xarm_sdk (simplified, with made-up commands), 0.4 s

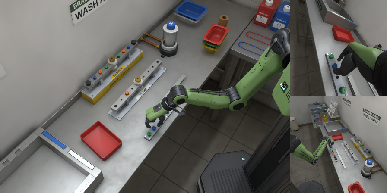R 578 -139 46, 0 0 -100, 100 5 0, 17, tips 15 24 125, 15 70 125, 6 44 74, -10 40 66. Base. Camera 736 567 1183, -10 -61 -79, -99 14 1
arm.set_servo_cartesian([578.3, -138.8, 46.1, -180.0, 0.1, 92.9])
arm.set_gripper_position(154)
arm.move_thumb(14.5, 24.3, 124.5)
arm.move_index(14.9, 69.6, 125.3)
arm.move_middle(6.4, 43.8, 74.0)
arm.move_ring(-10.0, 40.3, 65.7)
base.move(0.0, 0.0, 0.0)

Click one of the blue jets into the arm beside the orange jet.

arm.set_servo_cartesian([578.7, -138.2, 31.4, -180.1, 0.2, 92.9])
arm.set_gripper_position(149)
arm.move_thumb(14.6, 23.8, 124.2)
arm.move_index(14.9, 69.7, 125.6)
arm.move_middle(6.3, 43.9, 74.3)
arm.move_ring(-10.0, 40.3, 65.8)
base.move(-0.2, 0.0, 0.0)
